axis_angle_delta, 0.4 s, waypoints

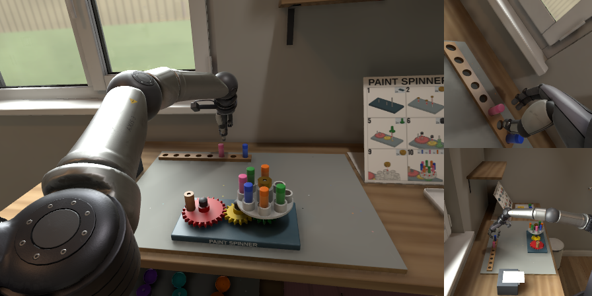R 616 -469 107, -1 0 -100, 95 -30 -1, 28, tips 12 19 105, 20 60 106, 5 59 105, -8 34 55. Base. Camera -146 -245 435, 87 -25 -43, -30 -95 -6

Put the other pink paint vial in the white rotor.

position: 1.4 0.6 -3.6; rotation: -0.36 -0.42 0.83 0.9; gripper: 2.8; thumb: 0.0 0.1 0.0; middle: 0.0 -0.1 0.0; ring: 0.0 0.0 -0.1
